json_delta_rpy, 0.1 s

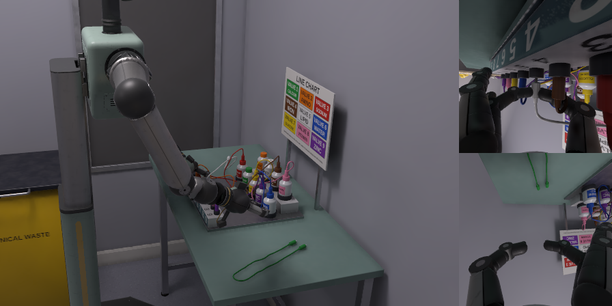R 423 -505 227, 86 20 -47, -23 97 -1, 24, tips 0 -22 129, 23 99 132, 0 20 131, -23 102 129. L 380 -46 86, 51 -71 -49, 82 57 2, 6, tips 0 13 130, 23 -78 145, 0 -11 132, -23 -78 145. Base. Camera -143 -1787 993, 31 87 -39, 95 -32 3

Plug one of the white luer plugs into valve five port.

{"left": {"position": {"x": -0.3, "y": -0.2, "z": 0.0}, "grip": 0.00, "middle": {"middle_x": 0.0, "middle_y": 1.3, "middle_z": -0.2}}}
